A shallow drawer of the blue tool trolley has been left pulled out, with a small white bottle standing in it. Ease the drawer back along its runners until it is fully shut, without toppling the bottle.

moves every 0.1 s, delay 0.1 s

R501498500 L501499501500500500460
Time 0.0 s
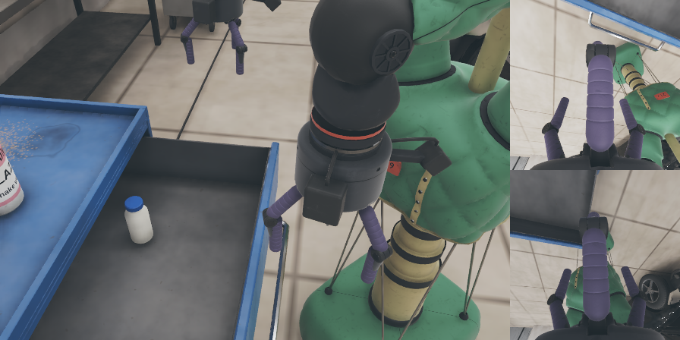C541 R484597440500600500440500580102e542501496 L520594329500600500440500580102e598513365

L500504504502500503460
L499513509505499507460
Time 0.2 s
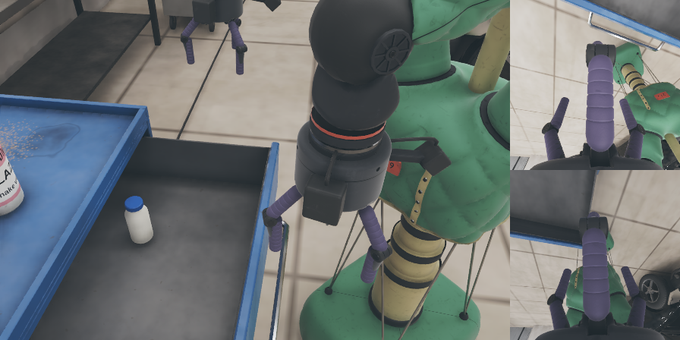C541 R484597440500600500440500580102e542501496 L520594330500600500440500580102e598513365

L498524515509498511500
R502499501 L498533520513498515460
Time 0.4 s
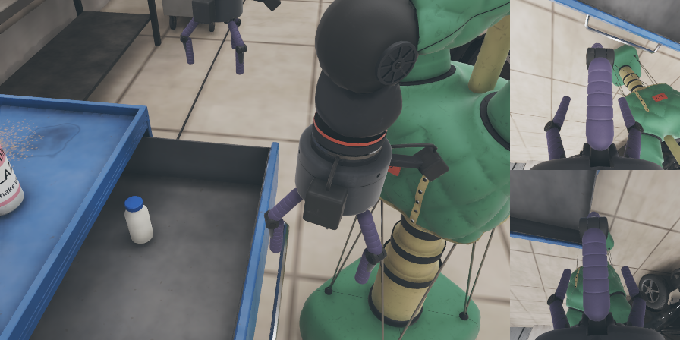C541 R484597440500600500440500580102e542501496 L520597331496600503439495579090e599513365

L498537523515498517460
L499539525516497519460
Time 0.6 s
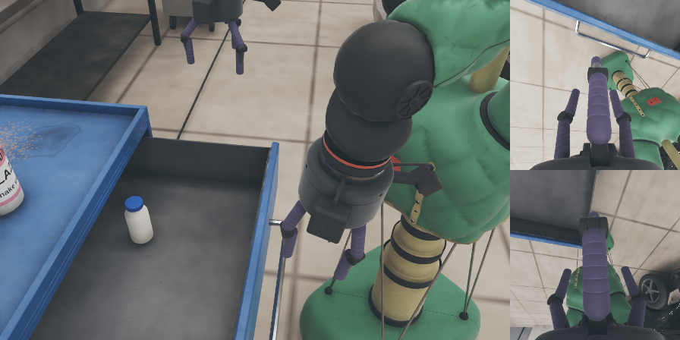C541 R484597440500600500440500580102e542501496 L519604336484598513440480577041e603513363

L499539526516497519460
L499539526516497519469
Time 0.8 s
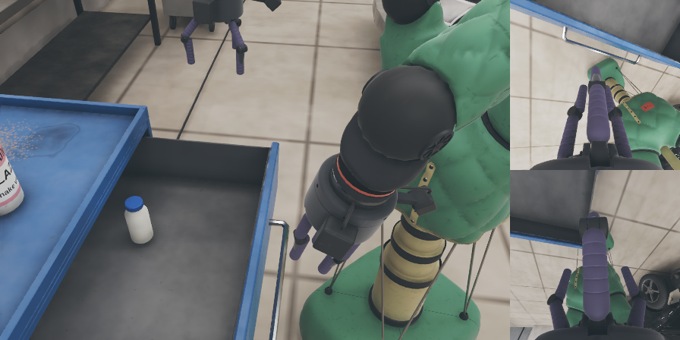C541 R484597440500600500440500580102e542501496 L519610339476595520441470575022e604514362

L499539525516497519500
L499539524516497519500
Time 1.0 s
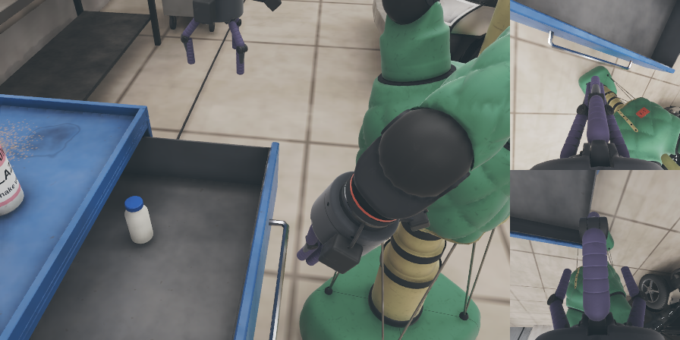C541 R484597440500600500440500580102e542501496 L518617344466590528444457570002e606515360

L498539524516497519500
R501498500 L497539524515497519500
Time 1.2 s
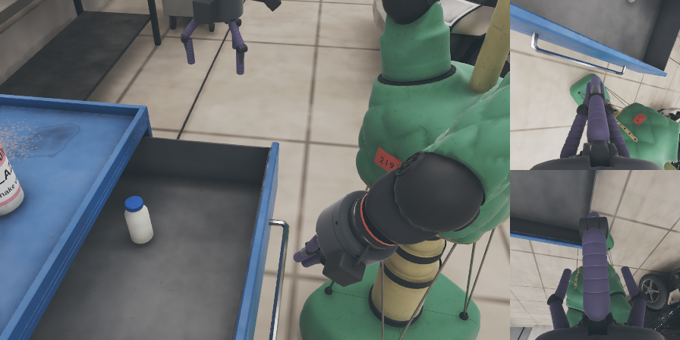C541 R484597440500600500440500580102e542501496 L518624348456582535448444565002e607518357

L495539523515497519500
L492539522515497519500
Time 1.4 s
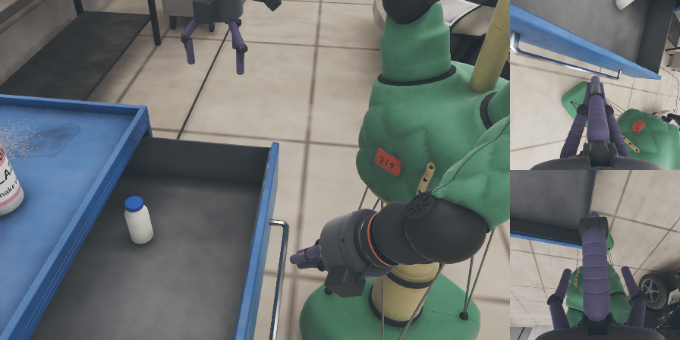C541 R484597440500600500440500580102e542501496 L517632353444571543455431557002e606525352

L488536519515497518500
L484531516513497517500
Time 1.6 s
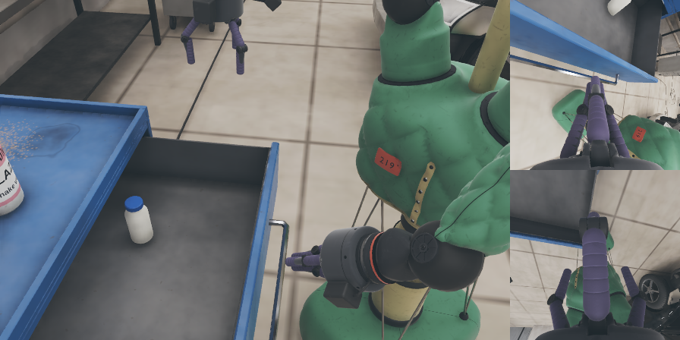C541 R484597440500600500440500580102e542501496 L515639356437561548462422550002e603533349

L483524511511497515500
L484517507508498512500
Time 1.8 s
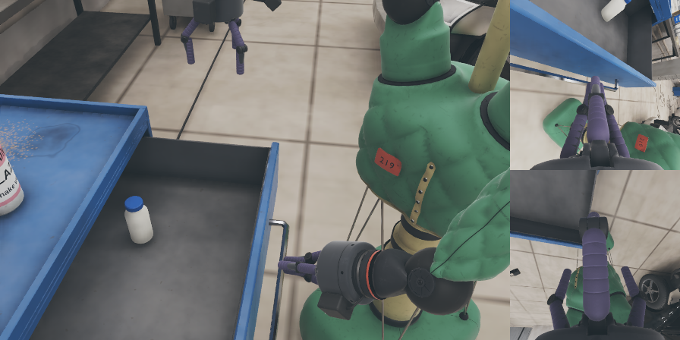C541 R484597440500600500440500580102e542501496 L512644358431552551469416544002e601541346

L489510504506498508500
hold
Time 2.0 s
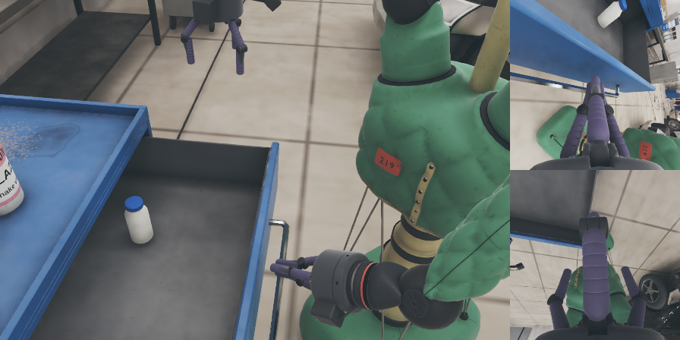C541 R484597440500600500440500580102e542501496 L510646359428547552473413541002e600544345

hold
L500498501
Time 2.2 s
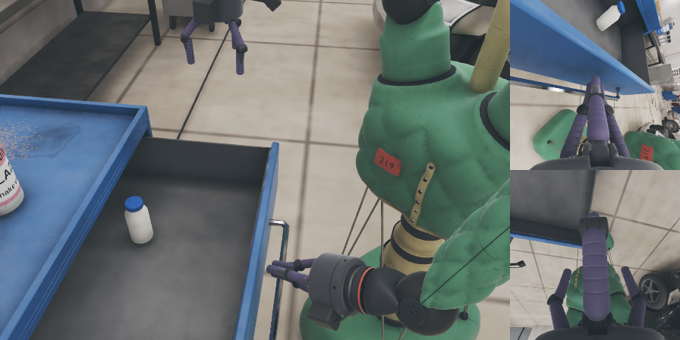C541 R484597440500600500439500580102e542501496 L509647359427544552474411539002e599546345

hold
hold
hold
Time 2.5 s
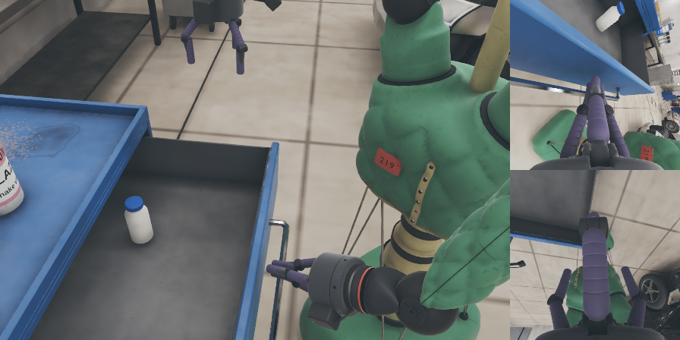C541 R484597440500600500440500580102e542501496 L508647359427544552474411539002e598547345

hold
L501498501
L501497501
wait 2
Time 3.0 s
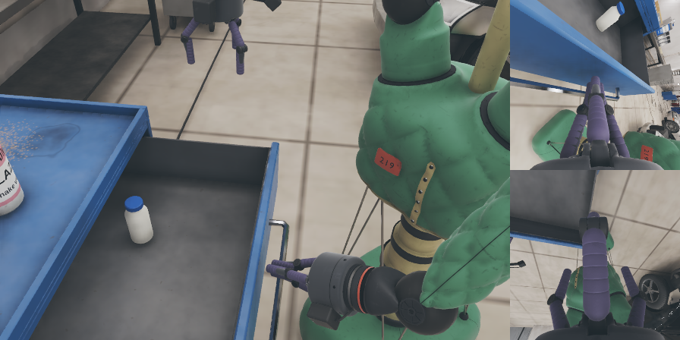C541 R484597440500600500440500580102e542501496 L509647359427544552474411539002e599546345

L501498501
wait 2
L498499501
